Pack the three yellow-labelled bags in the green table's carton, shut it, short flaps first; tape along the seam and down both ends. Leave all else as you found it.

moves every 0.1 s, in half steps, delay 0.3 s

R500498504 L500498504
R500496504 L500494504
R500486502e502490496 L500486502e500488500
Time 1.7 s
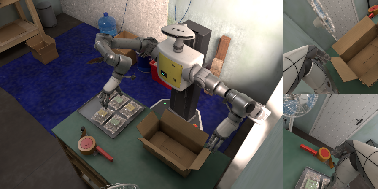C547 R453739462500600500425500433104t509490633i525612635m507613635r489613631e433703557 L588744398500600500575500567104t509510633i525388635m507387635r489387631e660755447

R500474502e500478496 L500474502e500476500
R502464504e500466496 L500464504e500464500
R500458504e502460498 L500454504e500456500
R500448504e504458498 L500446504e498450496
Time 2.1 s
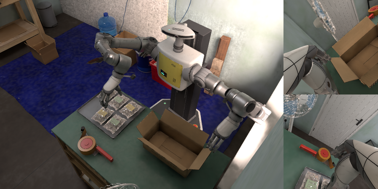C547 R453737462500600500425500433104t509490633i525612635m507613635r489613631e434702557 L588743398500600500575500567104t509510633i525388635m507387635r489387631e660754447

R500450504e504460496 L500450502e498454498
R500458502e502462496 L500458502e500460498
R500460502e500462496 L502460504e500462500
R500458504e500460496 L502458504e500460500
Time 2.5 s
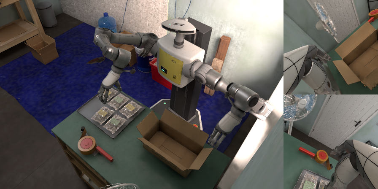C547 R453727463500600500425500433104t509490633i525612635m507613635r489613631e434693557 L588732398500600500575500567104t509510633i525388635m507387635r489387631e660745447

R500456504e500460496 L500456504e500456500
R500456504e502460496 L500454504e500456500
R500456504e502460496 L500454502e498456498
R500456504e502460496 L500456502e500456498
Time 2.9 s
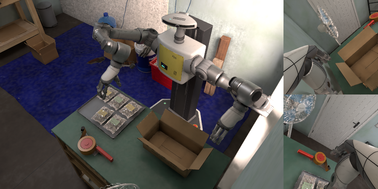C547 R453717462500600500425500433104t509490633i525612635m507613635r489613631e434681557 L588723398500600500575500567104t509510633i525388635m507387635r489387631e660734447

R500456502e502460496 L500458504e500458500
R500458502e502462496 L500458504e500460500
R502460504e500464496 L500458504e500460500
R502460504e500462496 L500458504e500460500
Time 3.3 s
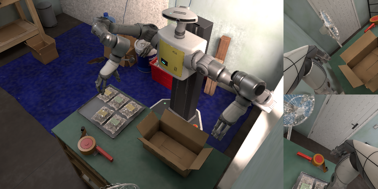C547 R453709463500600500425500433104t509490633i525612635m507613635r489613631e434675557 L588714398500600500575500567104t509510633i525388635m507387635r489387631e660727447

R500456504e502458496 L500456504e500456500
R500456504e502460496 L500456504e500456500
R500460504e500462496 L500458504e500460500
R500468504e498466496 L500466504e500466502
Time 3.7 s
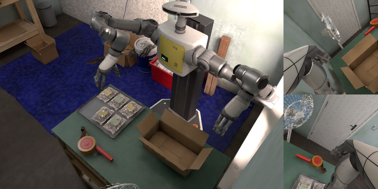C547 R453700462500600500425500433104t509490633i525612635m507613635r489613631e434666557 L588706398500600500575500567104t509510633i525388635m507387635r489387631e660718447

R500480504e498476496 L500478502e502476502
R500490504
hold
hold
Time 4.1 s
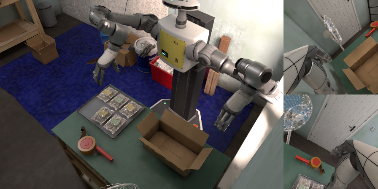C547 R453692463500600500425500433104t509490633i525612635m507613635r489613631e434657557 L588698398500600500575500567104t509510633i525388635m507387635r489387631e660709447

hold
R500498504
hold
R504500502498500498500
R512504502498500492500
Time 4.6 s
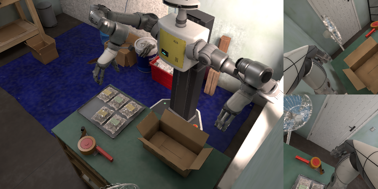C547 R453692463500600500425500433104t509490633i525612635m507613635r489613631e433655557 L588698398500600500575500567104t509510633i525388635m507387635r489387631e660708447

R522508501496498482500e494512502
R534512501491498472500e490514506
R546512503489500464500e486520508
R558510505489502454500e482528510
R568506506489504442500e478534513
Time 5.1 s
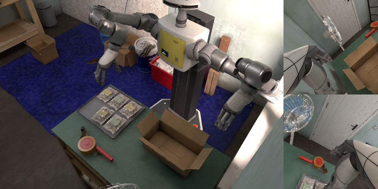C547 R456693462507600499426504433104t509490633i525612635m507613635r489613631e433657557 L588698398500600500575500567104t509510633i525388635m507387635r489387631e660708447

R576496506486506432500e474540519
R578482510488510422500e473546523
R576462514492516410500e473550525
R568442514496522400500e471554531
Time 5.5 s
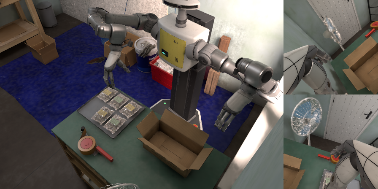C547 R470696462539592490429523433104t509490633i525612635m506613635r489613631e429662560 L588697398500600500575500567104t509510633i525388635m507387635r489387631e660708447

R550422515499526392500e471558535
R524406511505532384500e471564539
R490396508513536378500e473564543
R454398505521538371500e475568547
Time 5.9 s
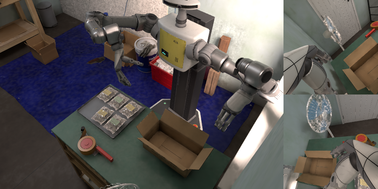C547 R489687463583550477448558438104t509490633i525612635m506613635r489613631e423671566 L588697398500600500575500567104t509510633i525388635m507387635r489387631e660708447

R416408498529540367500e479566547
R378430493535540363500e481570550
R352454496537540361500e485568554
R344468506535540367500e487558556
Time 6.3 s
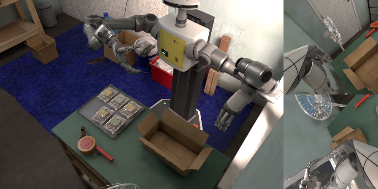C547 R488662463584473453502588452104t509490633i525612635m506613635r489613631e418683576 L588697398500600500575500567104t509510633i525388635m507387635r489387631e660708447

R353472524531538375500e491546556
R369492535529534383500
R385526541535532391500e497532552
R403558546542530399500e499528554
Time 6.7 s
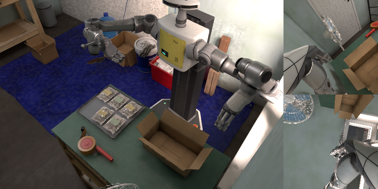C547 R455649460513437423570561463104t509490633i525612635m506613635r489613631e414694588 L588698398500600500575500567104t509510633i525388635m507387635r489387631e660708447

R429592552548528405500e501528552
R453622555552526411500e501524550
R475650559558522413500e503522548
R494670562562520416500e505524546
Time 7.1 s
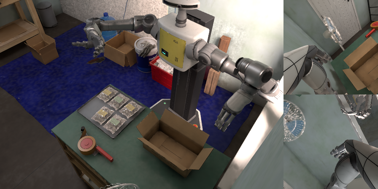C547 R427655468454475415587504451104t509490633i525612635m506613635r489613631e414699601 L588697398500600500575500567104t509510633i525388635m507387635r489387631e660708447

R512670572562518422500e507520542
R530660581562516428500e507520540
R542640587560514436500e507516534
R550618587557512447500e507514526
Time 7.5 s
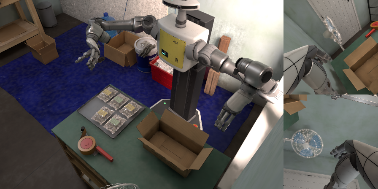C547 R421695482448552432566474430104t509490633i525612635m506613635r489613631e415707615 L588697398500600500575500567104t509510633i525388635m507387635r489387631e660708447

R552598585551510455500e507508524
R550578581547508463500e504504520
R544560571541506469500e504508512
R537542559533504477500e502506512
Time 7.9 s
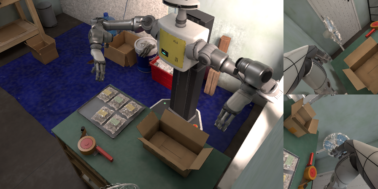C547 R430723500473589463549480415104t509490633i525612635m506613635r489613631e417710621 L588697398500600500575500567104t509510633i525388635m507387635r489387631e660708447

R527528545524504483500e502502508
R519518532516502488500e502504502
R508506516508500494500
R502502506
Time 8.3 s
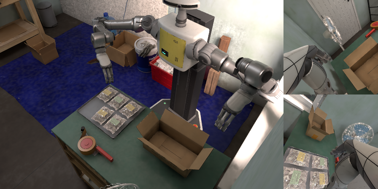C547 R441738516494600492542495409104t509490633i525612635m506613635r489613631e418711626 L588697398500600500575500567104t509510633i525388635m507387635r489387631e660708447

hold
R500498502
hold
hold
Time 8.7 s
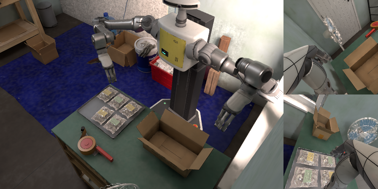C547 R444741520500600500540500409104t509490633i525612635m506613635r489613631e418712627 L588697398500600500575500567104t509510633i525388635m507387635r489387631e660708447

hold
R500498506
hold
R500498504
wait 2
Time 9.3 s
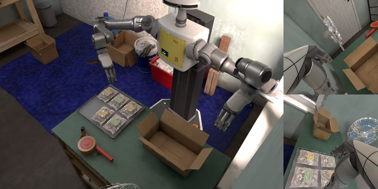C547 R444741521500600500541500409104t509490633i525612635m506613635r489613631e418712627 L588697398500600500575500567104t509510633i525388635m507387635r489387631e660708447

hold
L498502502
L492510496502498502500e494510494
L486518488504496506500e486520488
R500498502 L476528481506496508500e478526483
L465538477508496508500e474534481
L453546475510496508500e467536477
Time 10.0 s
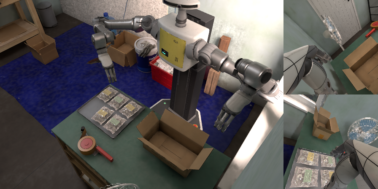C547 R444741521500600500541500409104t509490633i525612635m506613635r489613631e418712627 L587699397499600501574500567104t509510633i525388635m507387635r489387631e659710446

L437552474510496508500e453542469
L419558474510496510500e443546465
L401560478512498510500e431548462
L386560485510502508500e419544458
